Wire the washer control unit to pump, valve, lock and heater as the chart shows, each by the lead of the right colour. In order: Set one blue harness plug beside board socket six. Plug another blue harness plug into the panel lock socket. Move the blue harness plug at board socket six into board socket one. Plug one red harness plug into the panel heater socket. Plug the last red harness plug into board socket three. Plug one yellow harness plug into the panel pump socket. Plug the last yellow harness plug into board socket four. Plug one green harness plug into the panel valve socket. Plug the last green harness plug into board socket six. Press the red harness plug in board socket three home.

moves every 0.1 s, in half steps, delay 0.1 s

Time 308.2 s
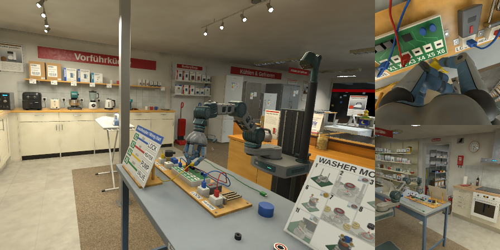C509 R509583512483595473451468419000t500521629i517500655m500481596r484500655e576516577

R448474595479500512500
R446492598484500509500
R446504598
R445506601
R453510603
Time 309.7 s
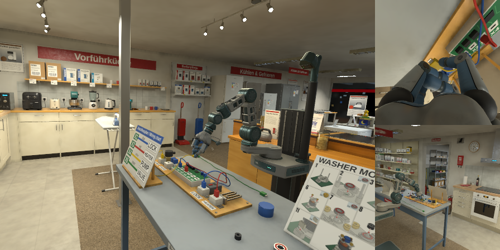C509 R521597571454589493412453489000t500521629i517500654m500481596r484500655e603498602

R588542449499608487500
R581538428495602484500
R573532419493592483500
R562526420491574484500
R551522429489556485500
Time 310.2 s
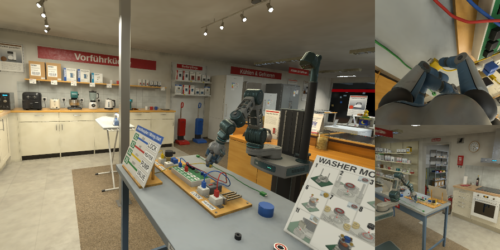C509 R542607557474594523432465565000t500521629i517500654m500481596r484500655e601502575

R541518439489534488500
R532516451488516491500
R524514465490506494500
R515514478493502495500
R507510489
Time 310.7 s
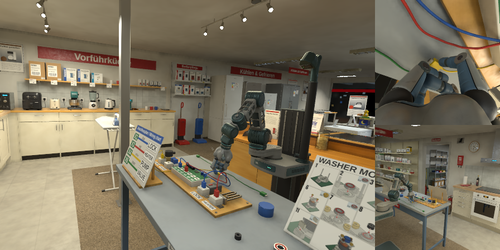C509 R551611544487597519446477581000t500521629i517500654m500481596r484500655e601504570

hold
hold
hold
Ri509500499r491500499
hold
Ri509500499
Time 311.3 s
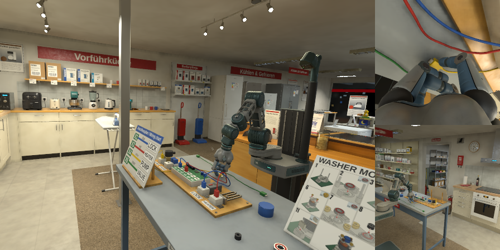C509 R552612543488598518446478581000t500521629i519500654m500481596r481500654e601504569

Ri510500501r490500501
Ri504500502r496500502
Ri501500503r499500503
Ri498500503
Rr502500502
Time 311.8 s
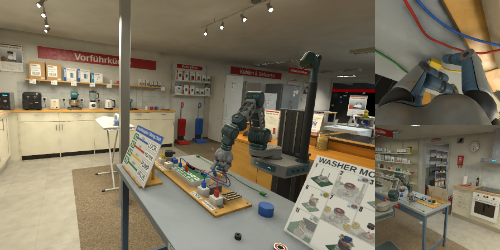C509 R552612543488598518446478581000t500521629i528500656m500481596r472500656e600504569

hold
hold
hold
R498494501
R498488501
R498482504494496494500
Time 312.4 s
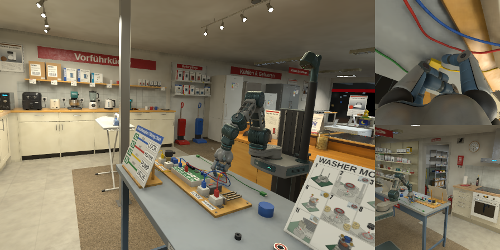C509 R551611543488598518446478581000t500521629i527500657m500481596r474500657e601504570

R496482505488492486500
R491480508477486476500
R486482512469482467500
R481484515464478461500
R477488520462476458500
